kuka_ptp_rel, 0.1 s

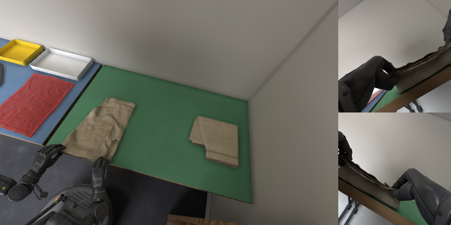R joints -17 11 -8 90 -34 37 45, 386 -117 53, 72 51 -47, 43 20 88, 0, tips 13 37 126, 17 52 126, 5 51 126, -13 47 122, -27 49 109. L joints 14 28 -88 93 -85 -87 115, 344 79 53, 88 1 -47, -47 -3 -88, 1, tips 16 -42 122, 21 -58 126, 3 -57 125, -13 -51 121, -28 -53 109. Torso joints 378. Base. Camera 303 -453 885, 52 15 -84, 43 -89 11

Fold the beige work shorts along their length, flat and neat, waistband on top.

R: PTP_REL {A1 -0.27, A2 0.75, A3 -0.36, A4 1.98, A5 -0.01, A6 -1.61, A7 0.80}
L: PTP_REL {A1 0.13, A2 0.73, A3 0.31, A4 2.14, A5 0.27, A6 0.21, A7 -1.44}
L: GRIP(0.0)
